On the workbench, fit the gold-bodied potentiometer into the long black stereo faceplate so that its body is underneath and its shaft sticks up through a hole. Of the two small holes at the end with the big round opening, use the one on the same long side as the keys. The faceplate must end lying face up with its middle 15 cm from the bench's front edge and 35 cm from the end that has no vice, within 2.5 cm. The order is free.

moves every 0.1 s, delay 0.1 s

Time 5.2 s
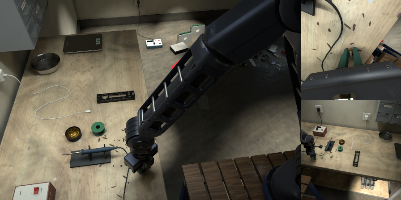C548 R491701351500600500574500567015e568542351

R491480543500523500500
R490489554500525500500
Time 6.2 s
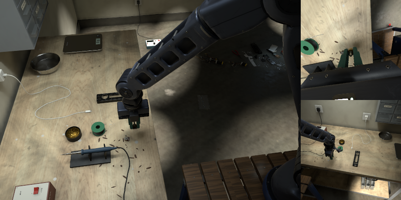C548 R483694397500600500600500505015e564547365

R487500565500525500500
R487500565500525500500
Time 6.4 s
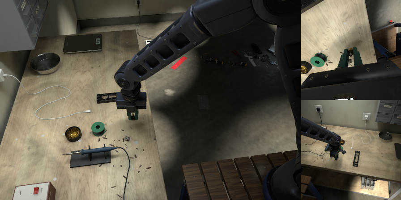C548 R481694407500600500600500491015e562550368

R487500566500525500500
R487500565501524501500
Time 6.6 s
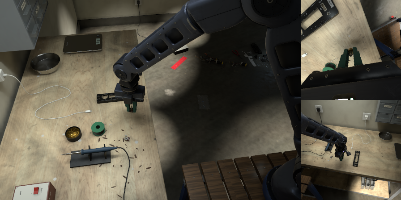C548 R479694418500600499597499477015e559553372

R488500565501524501500
R488500565501524500500
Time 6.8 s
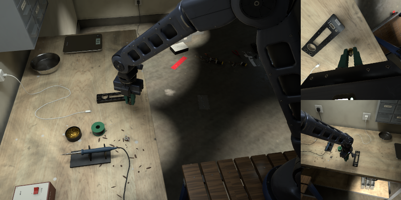C548 R477694429500600500593500464015e556556376

R488500565500525500500
R487500565500525500500
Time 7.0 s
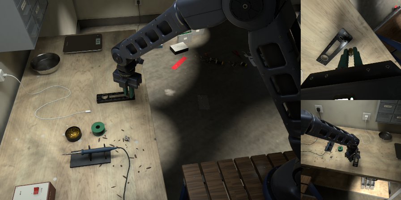C548 R475694439500600500587500451015e553560380

R487500565500525500500
R487500565501525500500
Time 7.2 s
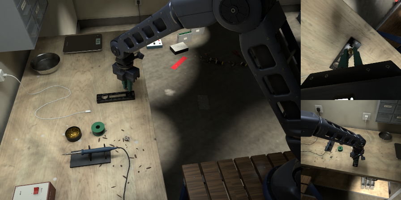C548 R473694450500600499579499439015e550564384

R488500565501525500500
R488501564501525500500
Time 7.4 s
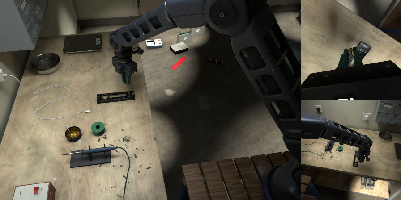C548 R471694461500600499570499428015e546569389

R488505561501524500500
R489511555500524501500
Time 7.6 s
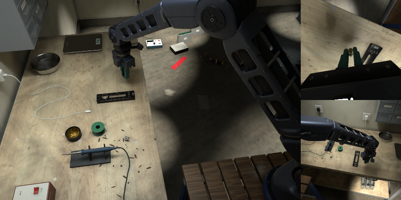C548 R470694471501600500559499419015e543575393

R492521543500523501500
R495528529500522501500
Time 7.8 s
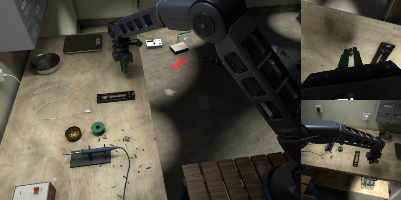C548 R468696480500600500547499412015e540581398

R497528515501516500500
R498522506
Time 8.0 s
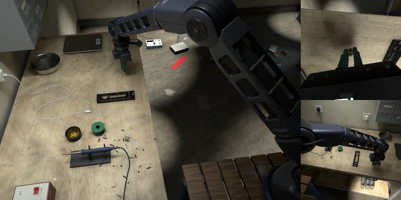C548 R467701485500600499536499407015e538586400

R499513502
R500506500500501500500
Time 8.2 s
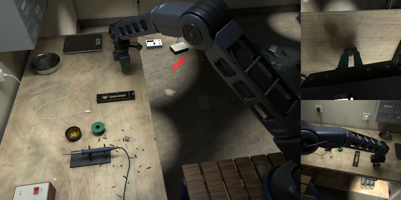C548 R467705486500600500531500405015e537587400

R501502500
hold
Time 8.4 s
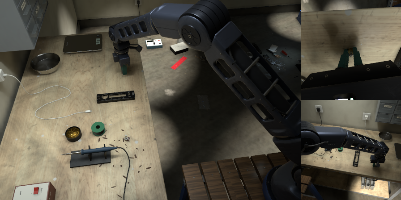C548 R467706486500600500531500405015e537588400

hold
R500500500500500500519
hold
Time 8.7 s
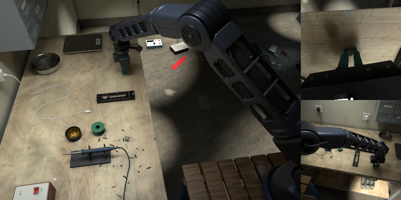C548 R467706486500600500531500405015e537588400

hold
hold
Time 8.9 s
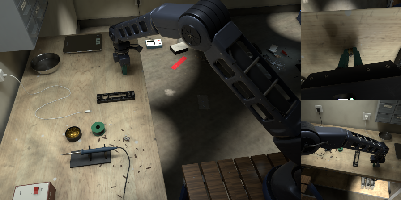C548 R467706486500600500531500405028e537588400

hold
hold
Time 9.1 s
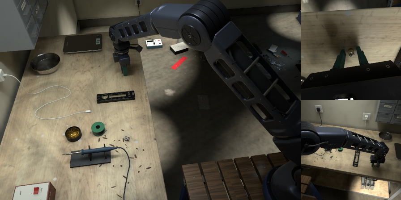C548 R467706486500600500531500405034e537588400

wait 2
R500486500500500500504
R499472498500501500514
R495459487500503500500
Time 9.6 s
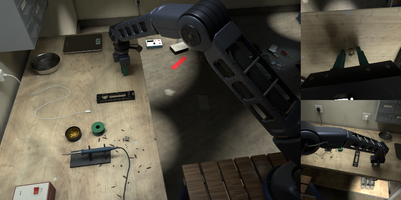C548 R467704486500600500531500405034e537586400

R490457474500505500521
R484468457500506500500
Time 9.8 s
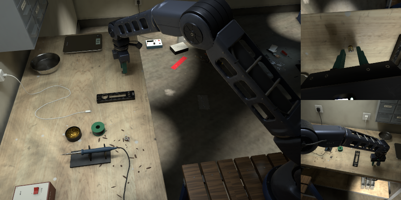C548 R466697484500600500529500404051e538582396

R480483444500507500508
R477496436500506500500
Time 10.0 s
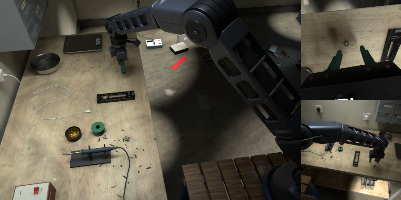C548 R463692477500600500526500403063e538578390

R476501434500506500507
R476503434500506500500
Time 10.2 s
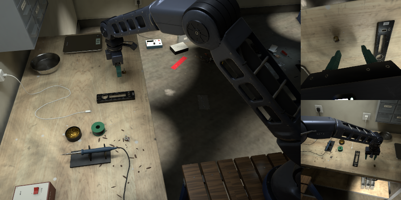C548 R459691466500600500522500403070e537575384

R476503435500506500504
R479502443500506500500
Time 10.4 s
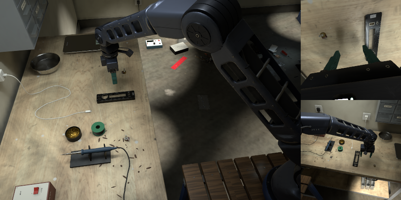C548 R455692456500600500519500402074e535573378

R483502455
R490501472
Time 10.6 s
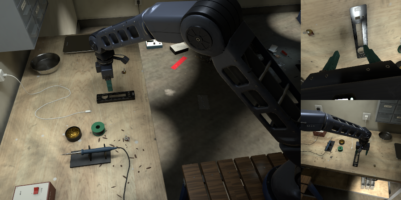C548 R452692446500600500516501401074e534572373

R495500486499501500500
hold
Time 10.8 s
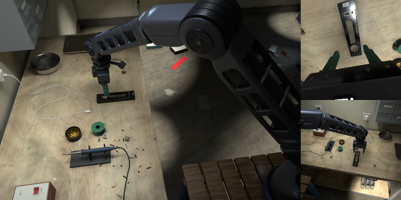C548 R450693442500600500515500401074e533572371

hold
hold
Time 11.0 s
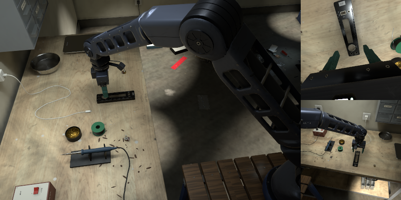C548 R450692441500600500514500401074e533572371

hold
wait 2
R501509498500501500495
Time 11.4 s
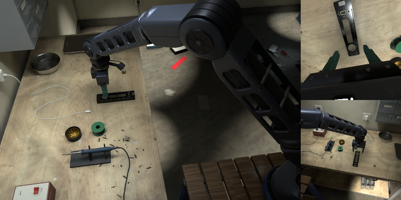C548 R450692441500600500514500401074e533572371

R501518497500501500490
R500526497
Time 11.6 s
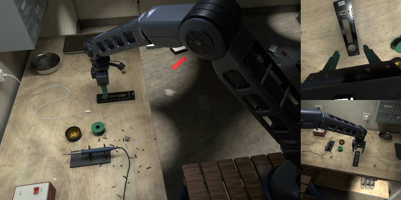C548 R450695441500600500514500401074e533573371

R500528498
R500526498
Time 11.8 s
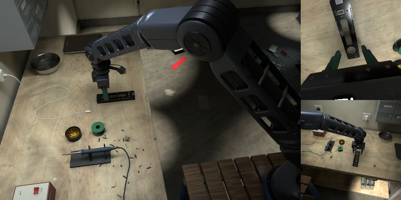C548 R450699440500600500513500401064e531574372

R500522499
R500513500
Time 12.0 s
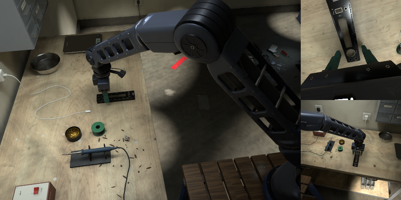C548 R450703440500600500513500401064e530576372

hold
hold
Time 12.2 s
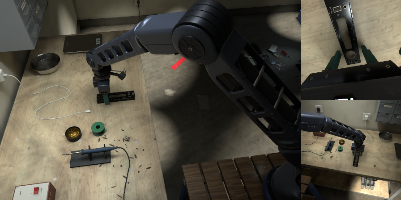C548 R450705440500600500513500401064e530577373

R500501500500500500471
hold
R500500500
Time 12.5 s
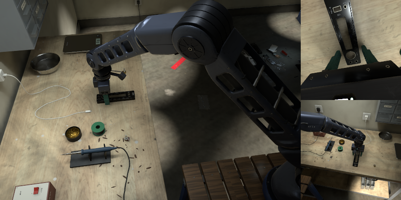C548 R450705440500600500513500401064e530577373

hold
hold
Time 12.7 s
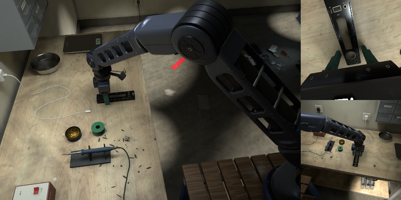C548 R450705440500600500513500401047e530577373

hold
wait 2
R500489500
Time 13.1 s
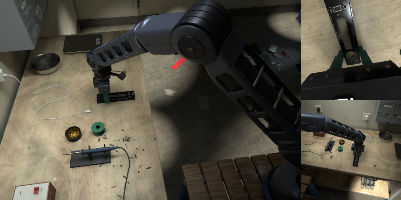C548 R450705440500600500513500401046e530577373

R500479500500497500500
R500473501501490500500
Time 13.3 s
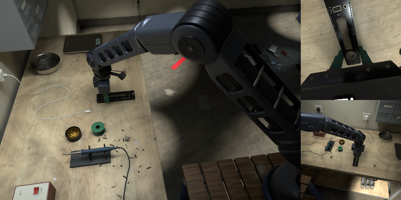C548 R450702440500600500514500401046e530576372

R501474503500483500500
R501479506500478500500
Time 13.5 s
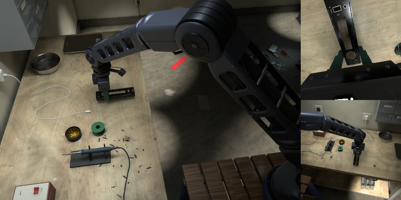C548 R450698440500600500522500402046e532574372

R501484510500476500500
R501488513500475500500
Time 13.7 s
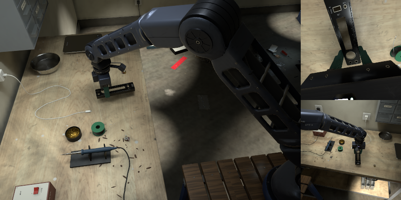C548 R450695442500600500535500406046e534572374

R502492518500475500500
R502496521500475500500
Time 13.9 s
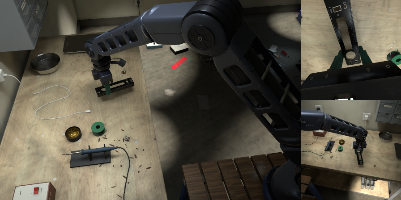C548 R450693444500600500548500412046e536572377

R503499524500475500500
R502500525500474500500
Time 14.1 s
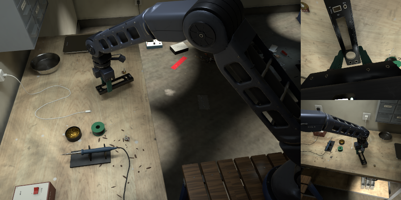C548 R451693448500600500560500420046e537573380

R503500526500474500500
R502501526500475500500
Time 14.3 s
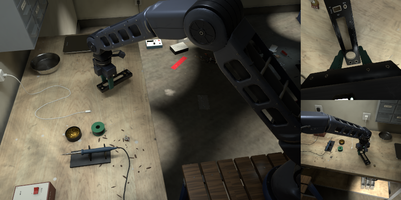C548 R451693452500600500571500430046e538574384

R503501526500475500500
R503501526500475500500
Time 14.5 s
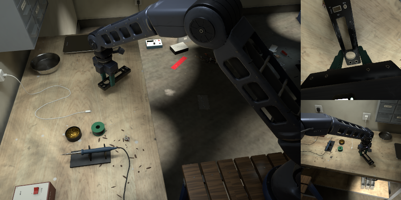C548 R452694457500600500580500440046e538576388

R503500526500475500500
R503501526500475500500
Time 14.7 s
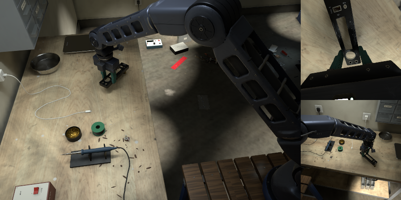C548 R452694461500600500588500453046e539577391

R503501526500475500500
R503501526500475500500
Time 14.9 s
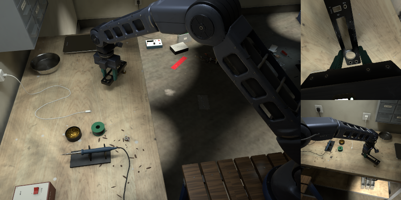C548 R453694465500600500594500466046e540579395

R503500526500475500500
R503500526500475500500
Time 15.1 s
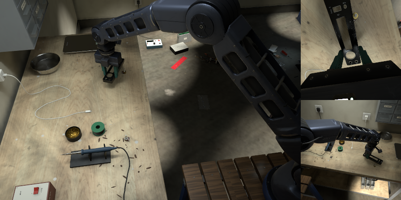C548 R453694469500600500598500479046e541581398

R502501526500475500500
R502500526501474500500
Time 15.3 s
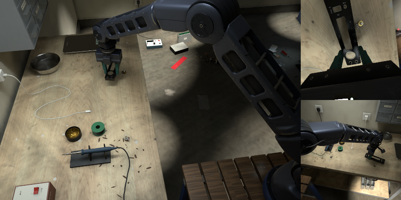C548 R454694474500600500600500494046e542583402

R502500526500474500500
R503501526500475500500
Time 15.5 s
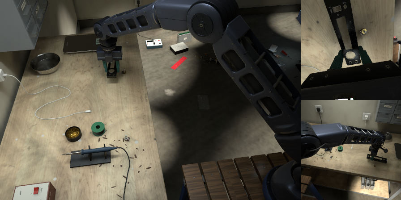C548 R454694478500600500600500509046e543585405

R503501526500475500500
R503500525500475501500
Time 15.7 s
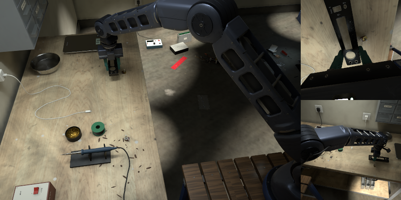C548 R455694482500600500597500523046e544588409

R503501525500475500500
R503501526500475500500
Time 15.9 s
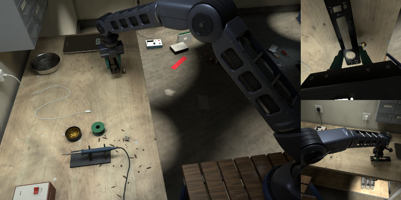C548 R455694486500600500593500536046e545590412

R503501526501475500500
R502502524500479500500
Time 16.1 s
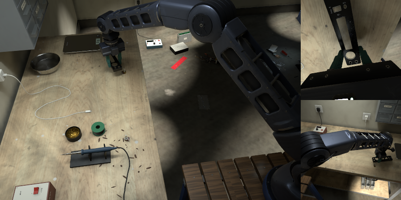C548 R456695490500600500587500549046e546593415

R502503521500484500500
R501503513500491500500
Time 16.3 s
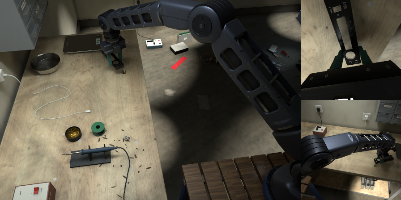C548 R456695494500600500581500558046e546595418

R501502507
hold
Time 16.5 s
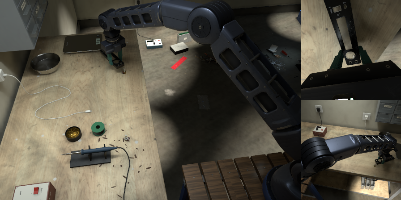C548 R456696496500600500579500561046e547597419

R500499501
hold
